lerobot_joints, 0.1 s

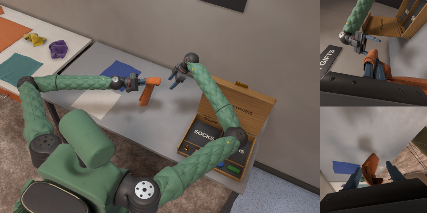R joints 85 33 -74 88 -68 90 -63, 825 -53 1063, -24 44 -87, -88 -48 0, 70. L joints 76 56 -83 119 -23 -1 14, 767 60 1073, 48 -88 -1, -1 0 -100, 6. Torso joints 624. Base. Camera -274 -430 2258, 59 23 -78, 41 -91 4
{"right_j1.pos": 84.8, "right_j2.pos": 33.5, "right_j3.pos": -73.7, "right_j4.pos": 87.7, "right_j5.pos": -68.4, "right_j6.pos": 89.7, "right_j7.pos": -62.6, "right_grip.pos": 64, "left_j1.pos": 75.6, "left_j2.pos": 55.8, "left_j3.pos": -83.2, "left_j4.pos": 118.9, "left_j5.pos": -23.1, "left_j6.pos": -1.4, "left_j7.pos": 13.6, "left_grip.pos": 6, "t1.pos": 623.6, "forward.pos": 0.0, "left.pos": 0.0, "turn_left.pos": 0.0}

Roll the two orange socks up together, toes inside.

{"right_j1.pos": 84.9, "right_j2.pos": 33.5, "right_j3.pos": -73.7, "right_j4.pos": 87.7, "right_j5.pos": -68.4, "right_j6.pos": 89.7, "right_j7.pos": -62.6, "right_grip.pos": 64, "left_j1.pos": 75.2, "left_j2.pos": 55.7, "left_j3.pos": -82.8, "left_j4.pos": 118.9, "left_j5.pos": -23.0, "left_j6.pos": -1.3, "left_j7.pos": 13.7, "left_grip.pos": 5, "t1.pos": 623.6, "forward.pos": -0.1, "left.pos": 0.2, "turn_left.pos": 0.0}
